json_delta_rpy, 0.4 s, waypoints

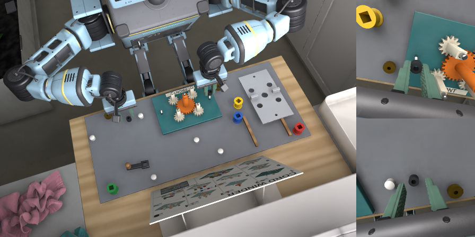R 414 -236 46, 1 1 -100, -1 -100 -1, 36. L 442 94 78, 0 0 -100, -1 -100 0, 19. Base. Camera 1017 -133 1062, -45 7 -89, 30 95 -8

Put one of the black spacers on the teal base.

{"right": {"position": {"x": 0.0, "y": 0.1, "z": 0.1}}, "left": {"position": {"x": -0.1, "y": 0.1, "z": -6.6}, "rotation": {"roll": 0.0, "pitch": 0.0, "yaw": 0.1}, "grip": 0.00}}
